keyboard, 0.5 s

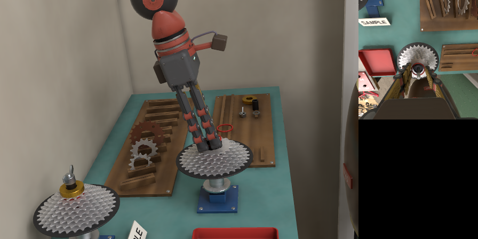R 5 429 827, 24 97 -2, 13 -1 99, 40. Base. Camera 577, -5 43 90, 99 12 0

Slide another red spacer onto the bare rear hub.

> d6 f6 s1 i1 j11 x6
